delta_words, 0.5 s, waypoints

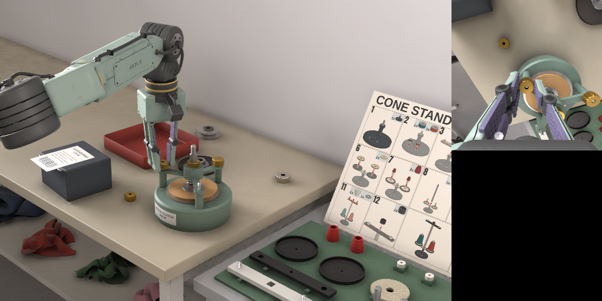R -115 656 1389, 0 100 0, 90 0 44, 23. Base. Camera 1571, 1 42 91, 100 -2 0

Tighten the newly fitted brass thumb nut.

R near 1 cw 64 close 8 B499500500
